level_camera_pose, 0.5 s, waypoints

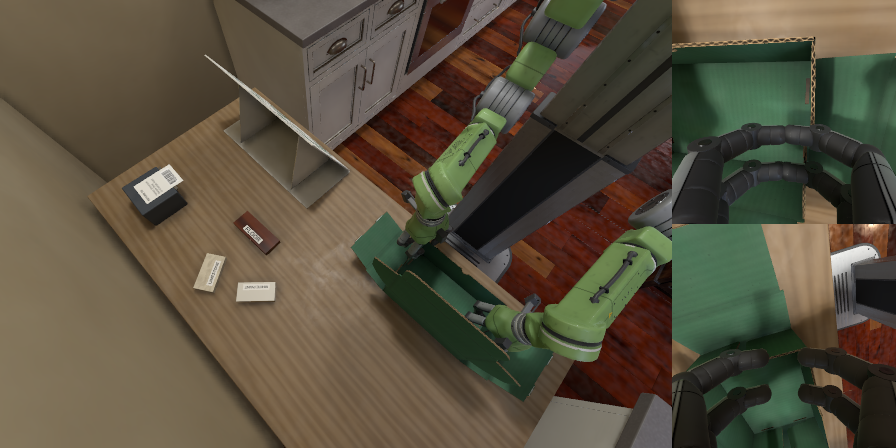R 236 722 273, 16 99 -5, 84 -11 53, 24, tips 19 -20 130, 18 20 131, -18 20 130, -18 -20 130. L 359 762 74, -14 98 12, 68 19 -71, 0, tips 19 6 128, 18 -4 128, -18 -6 129, -18 5 128. Base. Camera 1625, 2 91 41, 100 -2 0
R559680318516599495584489553024t500500500i500500500m500500500r500500500 L590690268486598512568519429000t500500500i500500500m500500500r500500500 B500500500

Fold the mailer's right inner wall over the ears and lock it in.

R534680327516598493597485518024r500499500 L590692269485598513568519429000t499484489i500524482m500527480r500474480
